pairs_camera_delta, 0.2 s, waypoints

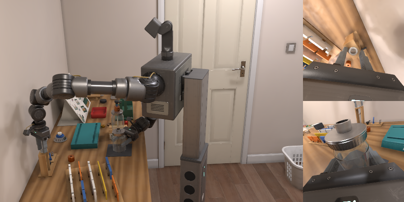R -199 246 2002, -68 48 -55, -71 -25 66, 79. L -566 249 1742, 1 93 37, -77 -23 60, 38. Base. Camera 1016, -1 -93 -37

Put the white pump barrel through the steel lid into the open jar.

R: position x=+0 y=+0 z=+0 rotation rx=+0.1 ry=+0.0 rz=+0.0 grip=-8 | L: position x=+0 y=+0 z=+0 grip=-24 | base forward=+0 left=+0 turn_left=+0.0
